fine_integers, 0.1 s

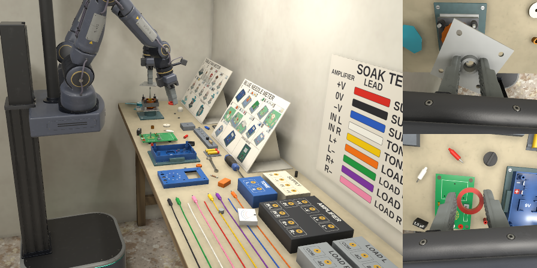R 438 -230 193, 27 3 -96, 10 -100 0, 35. L 439 152 194, 0 0 -100, -15 -99 0, 23. Base. Camera -75 -1843 646, 35 87 -34, 93 -36 3
43819,-23047,19307,-30928,-1525,-4327,3488,43859,15202,19391,-31306,2330,-6,2293,0,0,0

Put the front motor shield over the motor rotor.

43827,-23063,19301,-30927,-1525,-4326,117,44637,15587,19024,-31390,141,14,0,-9,14,0
